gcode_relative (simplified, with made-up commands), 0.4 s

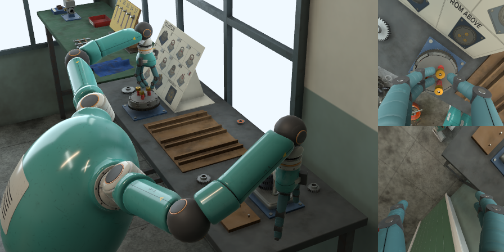R 429 -475 225, 0 1 -100, 65 76 1, 126, tips 0 -75 146, 12 74 147, -12 74 147. L 380 628 116, 0 0 -100, 61 -79 0, 22, tips 0 20 145, 12 -19 146, -12 -19 147. Base. Camera -112 -1413 1070, 27 83 -49, 94 -33 -4

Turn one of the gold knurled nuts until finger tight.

T2 G91 G1 X0.3 Y0.5 Z-8.5 A-0.1 B0.2 C1.0 S22.2
